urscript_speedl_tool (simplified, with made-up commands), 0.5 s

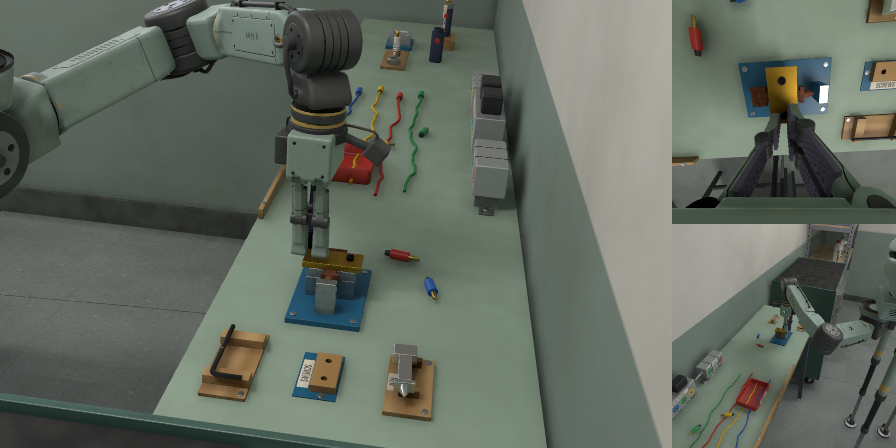R -2 467 906, 0 100 0, -20 0 -98, 8. Base. Camera 543, 3 44 90, 100 -6 0

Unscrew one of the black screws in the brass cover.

speedl(in_tool([0.008, 0.011, 0.000, 0.00, 0.00, -2.14]), a=5)
rq_move(243)
set_base([0.000, 0.000, 0.000])
